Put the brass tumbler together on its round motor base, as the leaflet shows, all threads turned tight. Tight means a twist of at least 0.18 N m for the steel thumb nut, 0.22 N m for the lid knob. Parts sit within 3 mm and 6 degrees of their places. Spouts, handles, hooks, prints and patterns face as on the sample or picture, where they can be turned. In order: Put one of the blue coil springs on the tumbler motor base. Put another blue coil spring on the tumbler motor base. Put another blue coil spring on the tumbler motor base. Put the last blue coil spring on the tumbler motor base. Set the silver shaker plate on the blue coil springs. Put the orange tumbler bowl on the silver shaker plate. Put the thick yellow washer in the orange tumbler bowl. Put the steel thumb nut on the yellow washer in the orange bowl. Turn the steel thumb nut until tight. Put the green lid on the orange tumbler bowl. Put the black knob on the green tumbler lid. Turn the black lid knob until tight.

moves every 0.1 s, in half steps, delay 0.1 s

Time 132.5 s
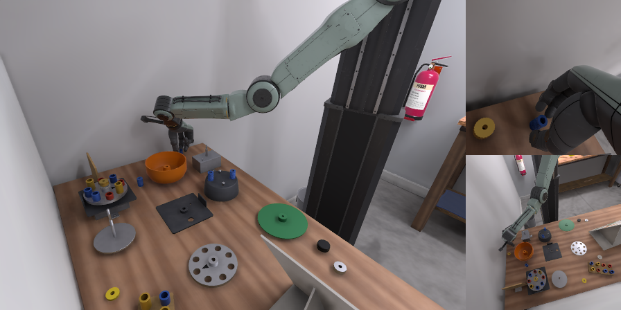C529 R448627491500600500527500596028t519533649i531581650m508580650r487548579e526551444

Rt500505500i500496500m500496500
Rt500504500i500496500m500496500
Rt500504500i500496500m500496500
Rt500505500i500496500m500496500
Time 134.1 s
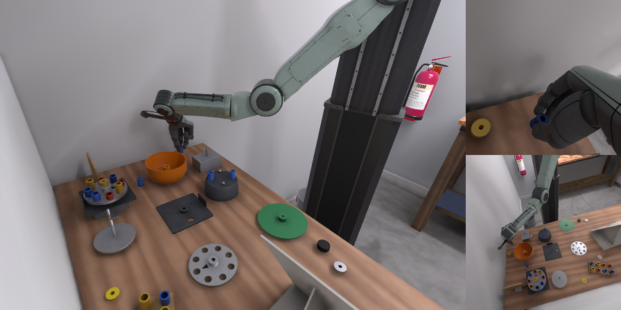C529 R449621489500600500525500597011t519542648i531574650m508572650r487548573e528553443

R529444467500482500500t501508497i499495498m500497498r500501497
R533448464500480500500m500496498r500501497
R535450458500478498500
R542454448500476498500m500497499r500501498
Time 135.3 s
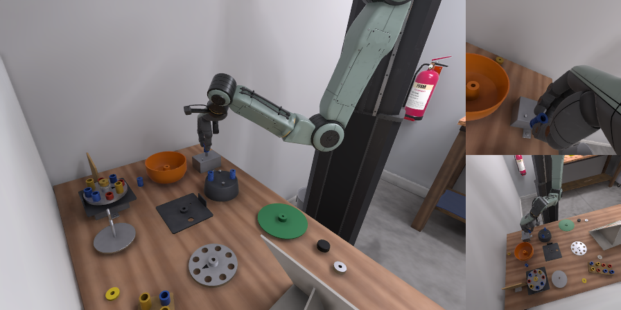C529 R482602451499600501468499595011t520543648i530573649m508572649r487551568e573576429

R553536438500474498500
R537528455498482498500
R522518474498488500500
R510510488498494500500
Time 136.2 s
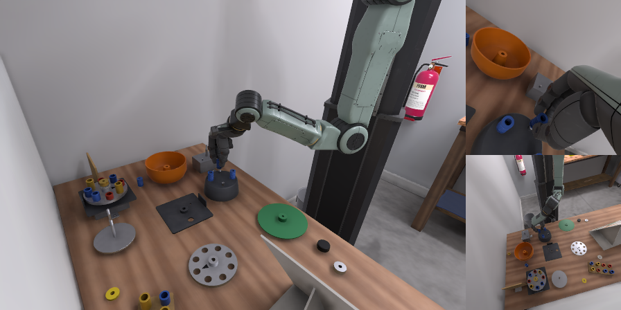C529 R492609438500600500451500587011t520543648i530573649m508572649r487551568e592578430

R504520499503500504500
R502522500
R502520500
R500516500
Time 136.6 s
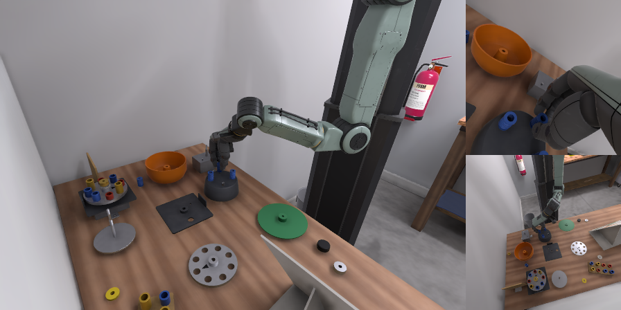C529 R493613438498600502451497587011t520543648i530573649m508572649r487551568e594578430

R500508500
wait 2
Rt500504499i500497499m500498499
Rt500499500i500499500m500499500
Ri500501500m500501500
Rt500499500
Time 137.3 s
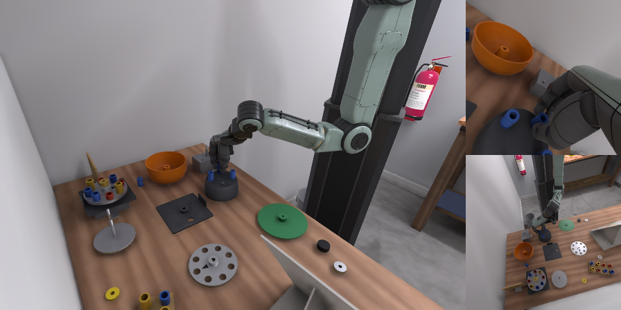C529 R493615438498600502451497587011t519542648i531574649m508572649r487551568e595578431

R500502500i500502500m500502500
R500500500502500500500t500499500m500502500
Rt500495500i500505500m500506500r500500501
Rt500489500i500508500m500509500r500498506
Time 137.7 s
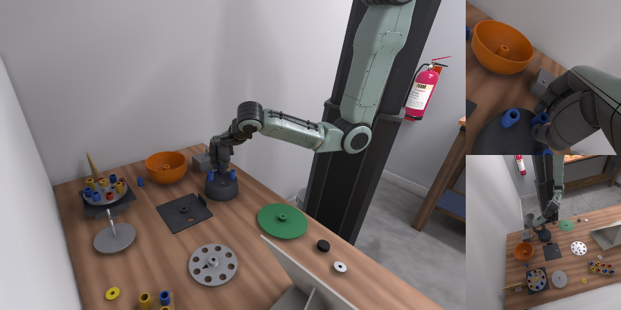C529 R493615438498600503451497587014t519541648i531576650m508573649r487551568e595578431

Rr500499506
Rm500505501r500499507
R500500500i500500501r500499507
Rt500499501
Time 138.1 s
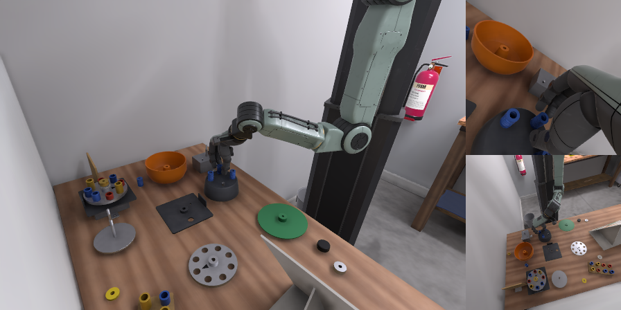C529 R493615438498600503451497587033t519530648i531583650m508582650r487549575e595578431

Ri500499500
hold
Rr500500501
hold
R498492500
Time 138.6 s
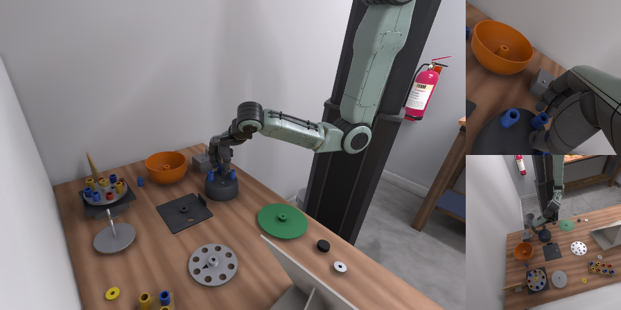C529 R493615438498600503451497587034t519530649i531582650m508583650r487548579e595578431

R496478501
R478462500500496498500
R449450496501490496500
R420454495503486493500
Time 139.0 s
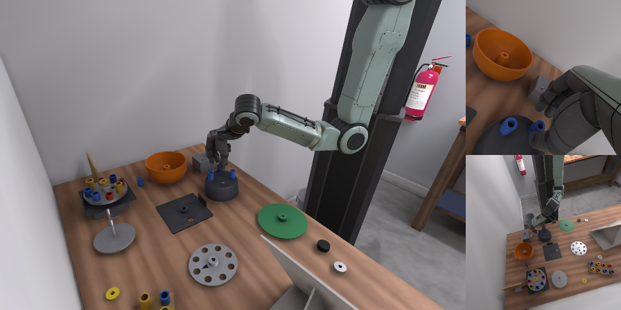C529 R490609438499600503449497586034t519530649i531582650m508583650r487548580e592578430

R402472496505482491500
R391486494505478491500
R390494494505476493500
R391498494505476493500
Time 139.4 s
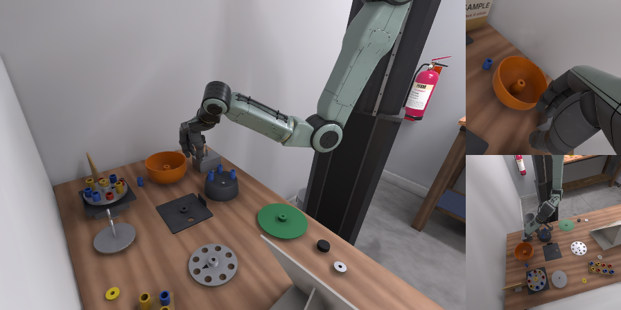C529 R468603437505600506437498577034t519530649i531582650m508583650r487548580e570575426

R391500494505476493500
R391500494507476495500
R390500494507476495500
R395506493508476497500
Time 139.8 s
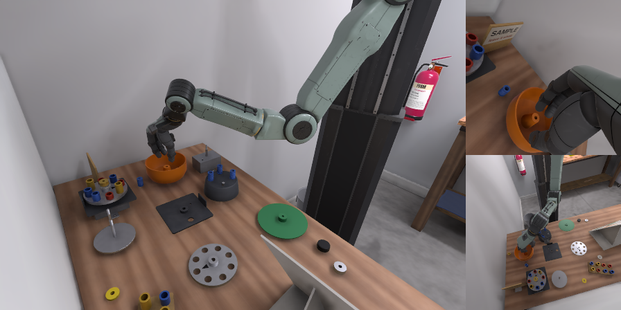C529 R443603436510599513424500564034t519530649i531582650m508583650r487548580e549567424

R403516492506478497500
R420532493506480497500
R442556495506480499500
R467570495506482499500
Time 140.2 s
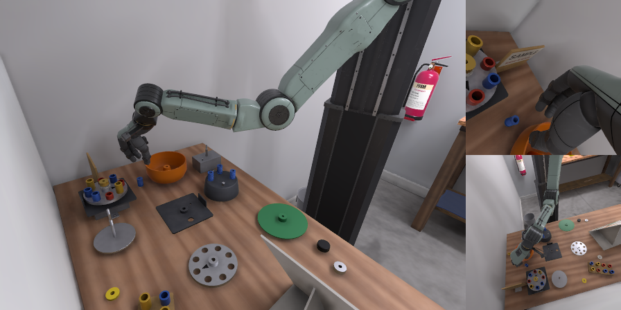C529 R424608435512597520414501551034t519530649i531582650m508583650r487548580e531556423

R488558498504486499500
R500538498502492502500
R504518499500496502500
hold
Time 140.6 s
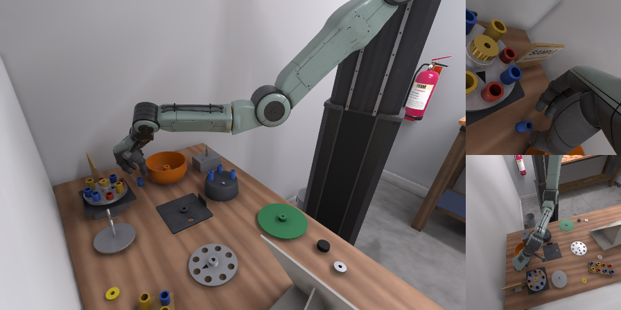C529 R421619435512596524410500544034t519530649i531582650m508583650r487548580e528553422

hold
hold
hold
R500510500
R502520500
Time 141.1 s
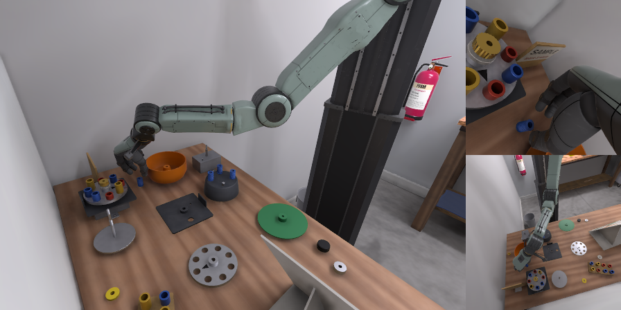C529 R421619435511597524410500543034t519530649i531582650m508583650r487548580e528554422

R502528500
R500534500
R500528498
R500518498
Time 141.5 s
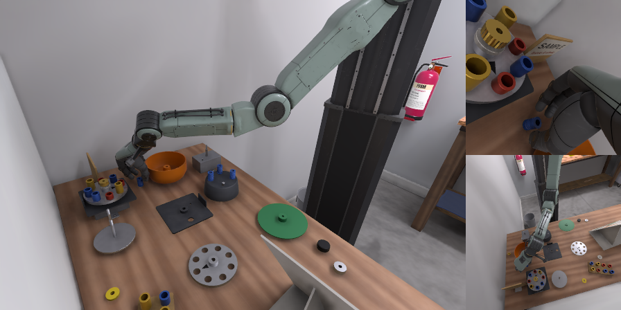C529 R421625435512596524410500543034t519530649i531582650m508583650r487548580e528553422

hold
hold
hold
hold
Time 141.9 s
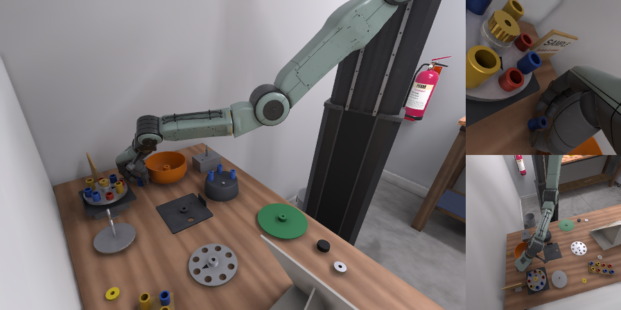C529 R421627435511597524410500543034t519530649i531582650m508583650r487548580e527553422

Rt500505500i500497500m500496500
Rt500506500i500495500m500495500
Rt500506500m500495500
Rt500505500i500495500m500495500
Rt500505500i500495500m500495500
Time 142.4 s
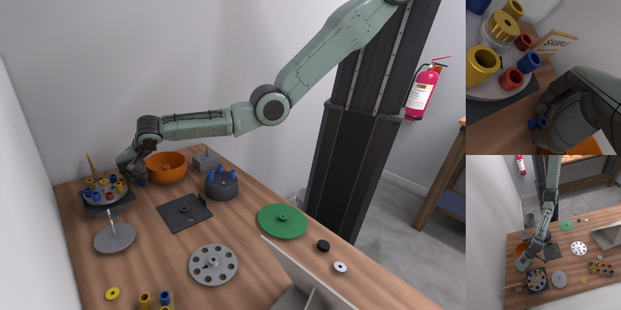C529 R421627435511597524410500543024t519535649i531578650m508579650r487548580e527553422

Rt500505500i500495500m500495500
Rt500505500i500495500m500494500
Rt500506500i500495500m500494500
Rt500500499i500495500m500500499
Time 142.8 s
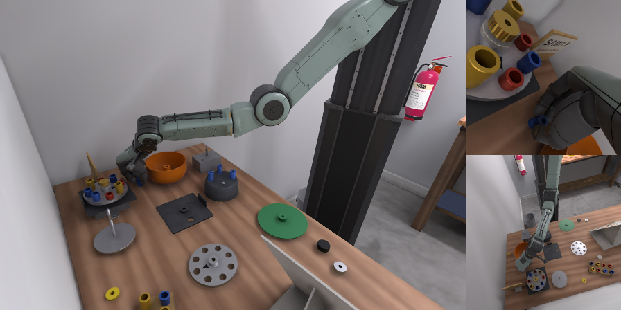C529 R421627435511597524410500543014t519540649i531573650m508573650r487548580e527553422

Rt501505498i499499499m500498498
Rt501509497i499498499m500497498r500501497
Ri499499499r500500496
R500494502
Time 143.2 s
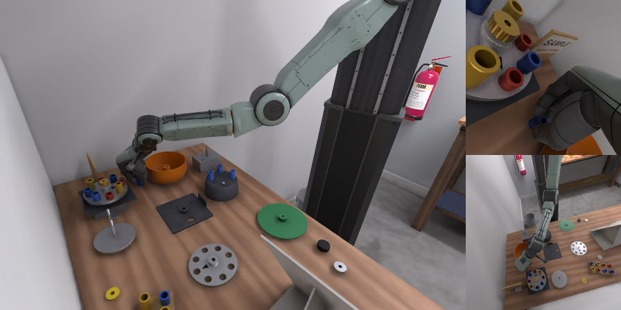C529 R421627435511597524410500543012t519541649i531572650m508572650r487548579e527553422

R500480500i499497498m500496498r500500497
R502458500500494500500r500500497
R502436500500484500500i499496499r500500497
R502428500500476500500r500501497
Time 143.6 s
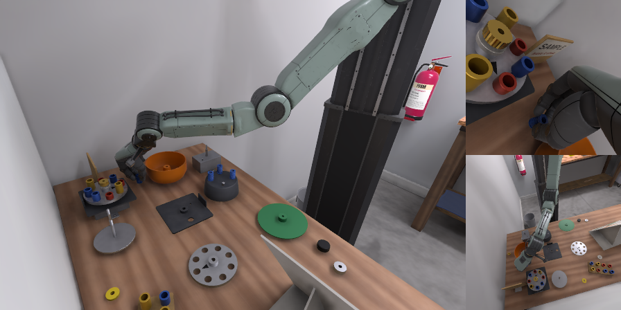C529 R421623435511597524409500541011t520541649i530572649m508572650r487549575e529554423

R502430500500470500500t500508498m500495499r500501497
R508438499500466498500t500510497i500495498r500501497
R514442498500464500500m500495498r500501497
R528450495500464500500t501510497r500501497
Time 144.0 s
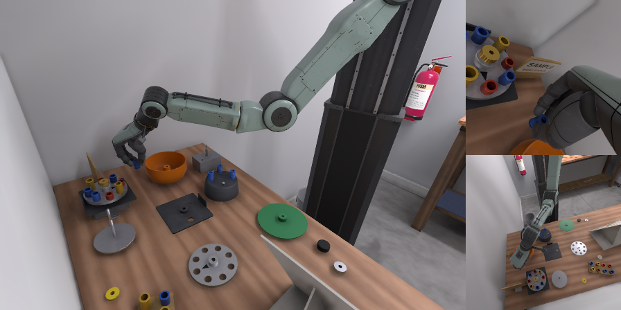C529 R422606434504597526401500517011t519542649i531571650m508572650r487550570e536560426

R543460493500464498500i499496499r500501498
R553472491500464498500r500501498
R557482488500464498500
R559490488500464498500
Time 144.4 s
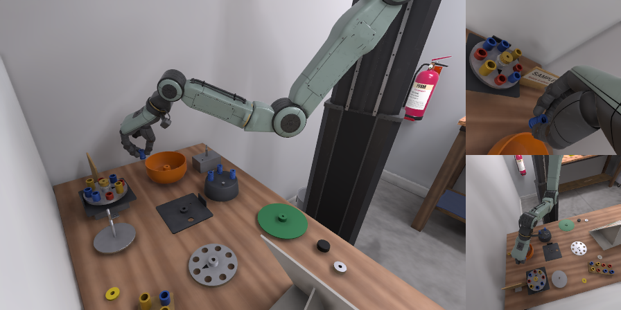C529 R430598433498596526400500492011t520542649i531572650m508572650r487551568e544565428

R561498490500464498500
R561502490498464498500
R563504487498464498500
R563506489500464498500
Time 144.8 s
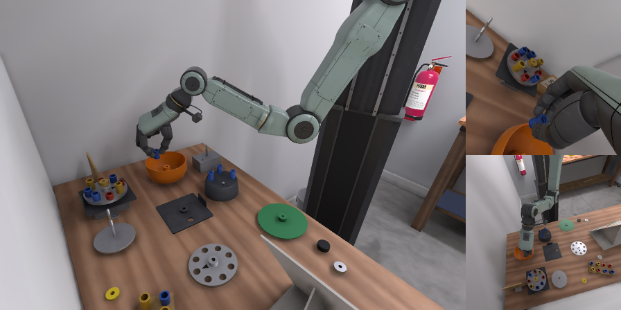C529 R443596430490596525407500464011t520542649i531572650m508572650r487551567e555570431

R561506490500464498500
R559506490500466498500
R561506490500464498500
R561506490500464498500
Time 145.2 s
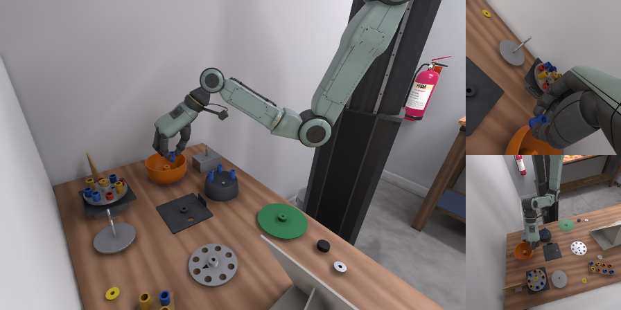C529 R456597428483596521420500440011t520542649i531572650m508572650r487551567e566574432

R561506490499464496500
R561506490499464496500
R561506490500464498500
R559506490500464498500
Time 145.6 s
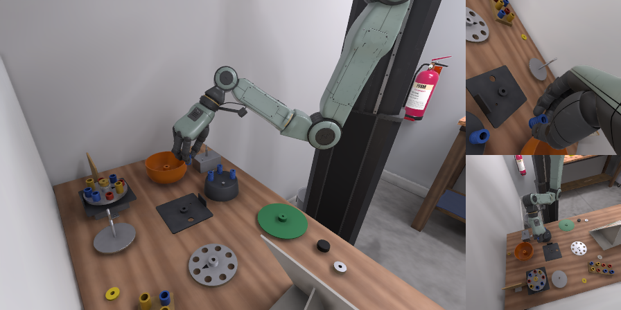C529 R470597425478596516441500420011t520542649i531572650m508572650r487551567e574576433

R561510490499464496500
R559514490499466496500
R557520490499466496500
R555528491499464496500
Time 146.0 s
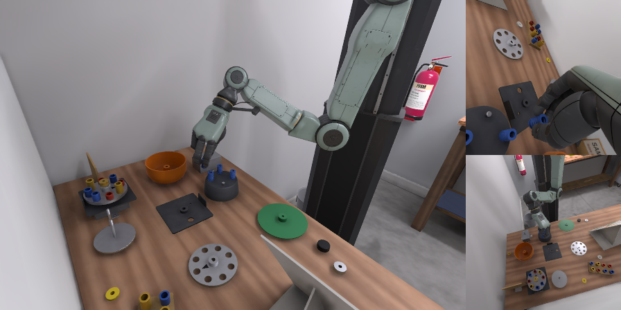C529 R483599423475596510465500406011t520542649i531572650m508572650r487551567e581577433

R551534491500464498500
R541536493500468498500
R530532497499474496500
R518522499500482498500
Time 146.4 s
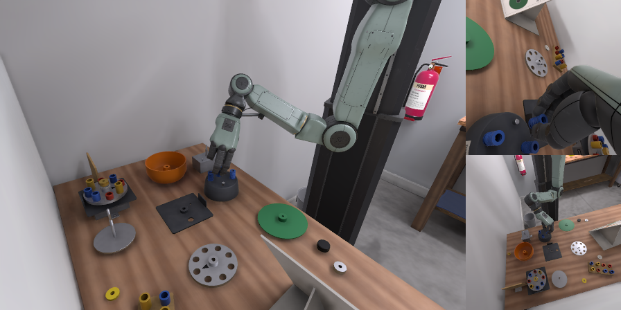C529 R494606420473596503491500400011t520542649i531572650m508572650r487551567e586577432

hold
R502502500500500498500
hold
hold
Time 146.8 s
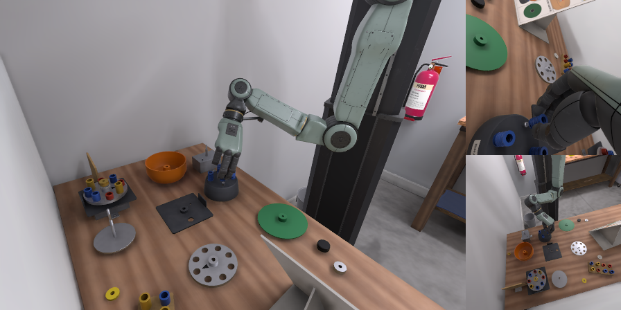C529 R496608420474597500499500400011t520542649i531572650m508572650r487551567e586577432

R498508502499500494500
R499516504496500488500
R498520502496500490500
R500520500
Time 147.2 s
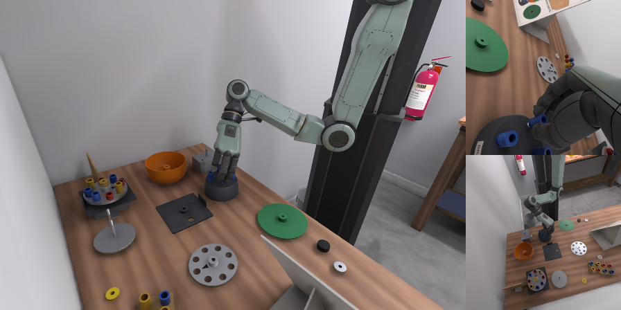C529 R497610420478598499499499400011t520542649i531572650m508572650r487551567e584577433

R502518500
R502516500
hold
hold
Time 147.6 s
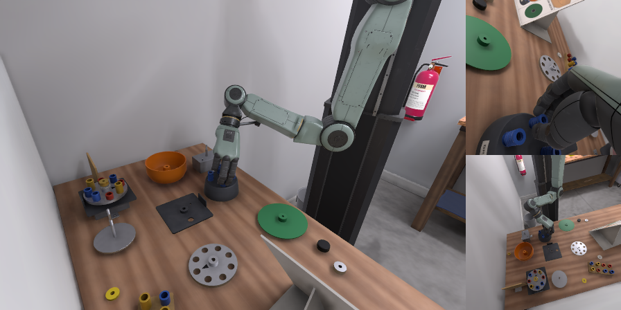C529 R497614420480598498499498400011t520542649i531571650m508572650r487551567e584577433

Rt500507498i499497499m499496499
Rt500502500i500499500m500499500
Rt500499500i500501500m500501500
hold
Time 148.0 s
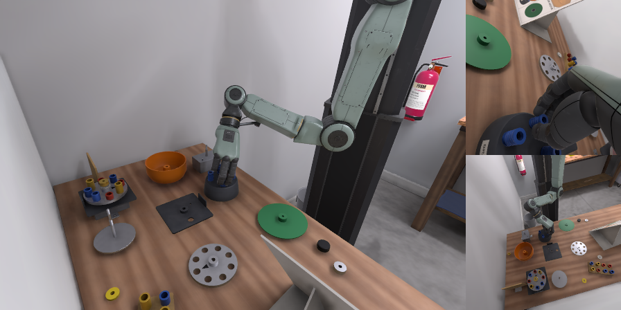C529 R496614420480598498499498400012t519541649i531572650m508572650r487551567e585577433

Rt500499500i500501500m500501500
Ri500501500m500501500
Rt500497500i500503500m500503500
Rt501492500i500508500m500507500r500499504
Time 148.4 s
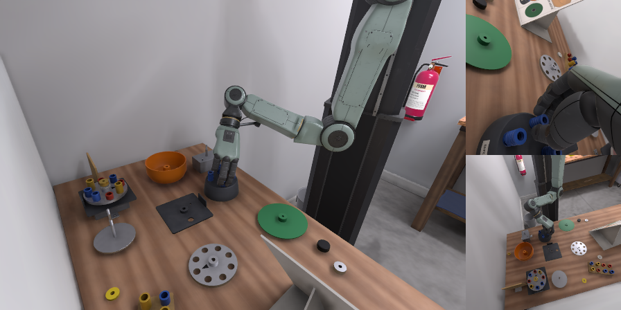C529 R497615420480598498499498400015t519539649i531573650m508574650r487551567e585577432

Rt500491500i500509500m500508500r500497507
Ri500506500m500505500r500497508
Rt500497500r500499507
Rr500500506
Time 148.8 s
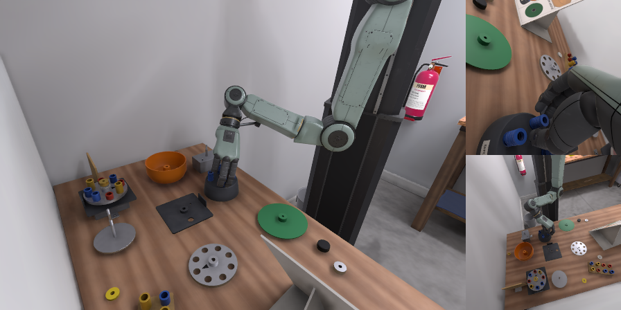C529 R497615420480598498499498400031t519531649i531582650m508581650r487548573e585577432

hold
hold
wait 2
R500498500
R500488500
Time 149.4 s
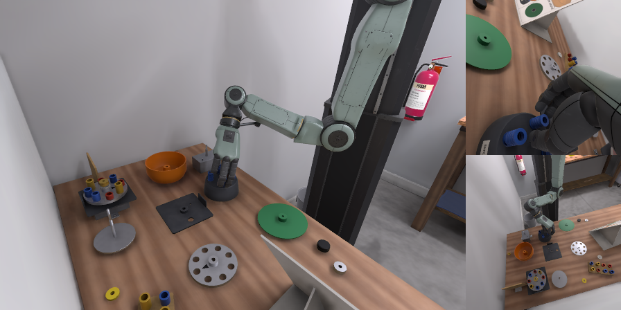C529 R497615420480598498499498400032t519530649i531582650m508582650r487548579e585577432

R498476498
R490466489501500504500
R478462477499500506500
R462470458500502512500
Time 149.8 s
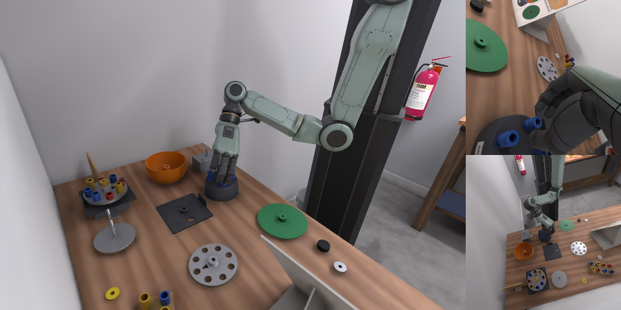C529 R495609419478598499499498400032t519530649i531582650m508582650r487548579e582577433

R449482438501504520500
R443488426500504524500
R440490423500502524500
R439492425500502526500
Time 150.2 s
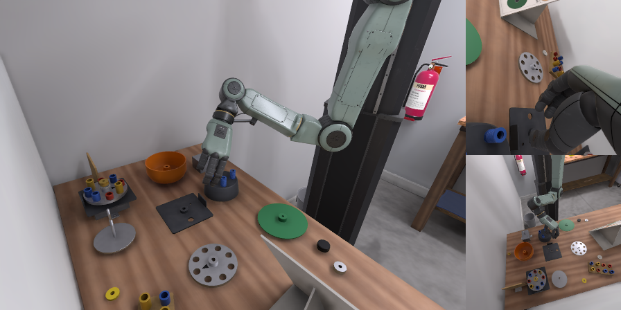C529 R483605405465594500497499400032t519530649i531582650m508582650r487548579e580577431

R435494430500504526500
R430496435500504526500
R423496440501502528500
R418500449503502528500
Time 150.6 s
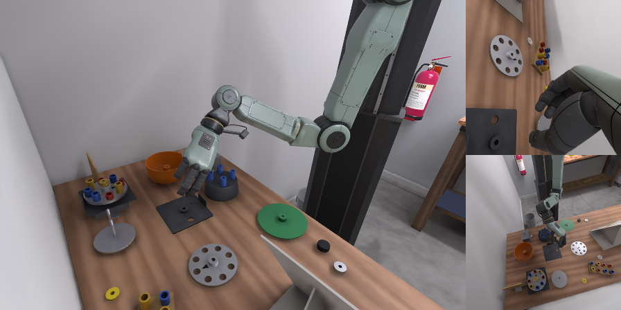C529 R469603391450587502495499400032t519530649i531582650m508582650r487548579e577576429

R415502453503504528500
R413506456500504526500
R414512460500502526500
R421532463502502526500
